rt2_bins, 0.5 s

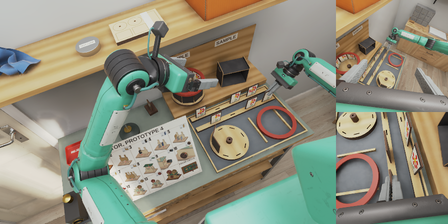R 594 -423 84, -2 62 -79, 100 3 0, 3. L 471 23 555, 21 -80 -56, -95 -30 9, 110. Base. Camera 112 181 958, 56 -10 -82, -35 -93 -13

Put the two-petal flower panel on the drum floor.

0 121 129 145 128 128 128 255 128 128 128 128 128 128 0 128 128 128
